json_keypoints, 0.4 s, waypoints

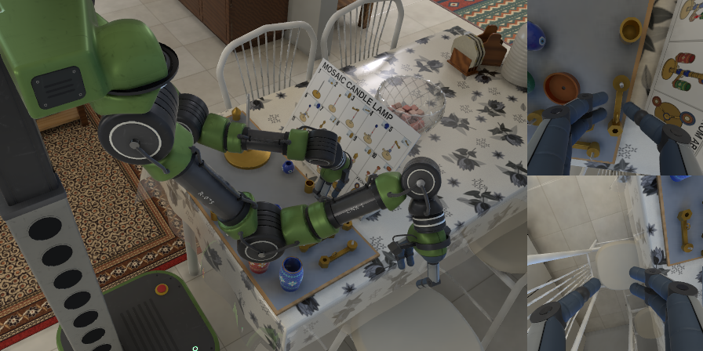R 513 -550 986, 1 0 -100, 18 98 0, 36, tips 0 -27 146, 12 26 147, -12 26 147. L 586 -194 842, -1 1 -100, 100 8 -1, 19, tips 0 19 146, 12 -17 147, -12 -17 147. Base. Camera -105 -862 1892, 39 57 -72, 84 -54 3
{"right": {"points": [512.3, -549.6, 1105.5, 507.9, -577.7, 985.6, 518.2, -522.4, 985.4], "thumb": [0.0, -27.3, 145.6], "index": [11.5, 26.3, 147.0], "middle": [-11.5, 25.8, 146.6]}, "left": {"points": [587.0, -194.2, 962.4, 605.2, -191.9, 842.2, 566.5, -195.1, 842.6], "thumb": [0.0, 18.6, 145.7], "index": [11.5, -17.3, 146.8], "middle": [-11.5, -17.3, 146.8]}, "base": [0.0, 0.0, 0.000]}

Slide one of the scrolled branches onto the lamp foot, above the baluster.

{"right": {"points": [512.3, -549.8, 1105.2, 508.2, -577.9, 985.3, 518.5, -522.4, 985.2], "index": [11.5, 26.9, 146.9], "middle": [-11.5, 26.4, 146.5]}, "left": {"points": [593.8, -207.6, 954.4, 612.7, -206.4, 834.3, 574.1, -209.2, 834.5], "thumb": [0.0, 18.9, 145.8], "index": [11.5, -17.0, 147.0], "middle": [-11.5, -17.0, 147.0]}, "base": [0.1, -0.1, 0.000]}
